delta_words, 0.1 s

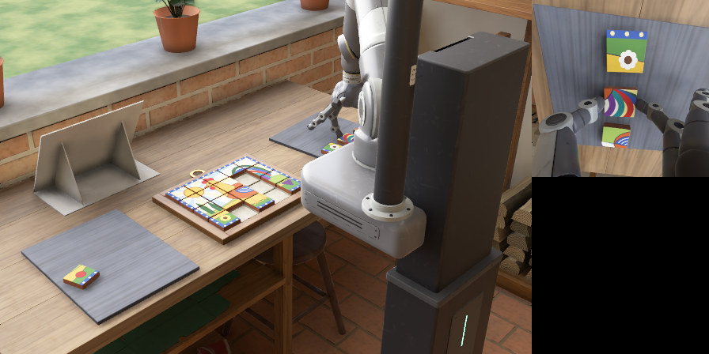R 237 872 1780, 0 100 0, -79 0 61, 51, tips 0 -39 176, 30 120 161, 0 35 178, -30 121 160. Base. Camera 906, -1 49 87, 100 2 0

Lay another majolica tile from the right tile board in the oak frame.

R left 1 up 16 near 1 tipaway 0 close 15t500509498i500492506m500488497r500492506 B500500500
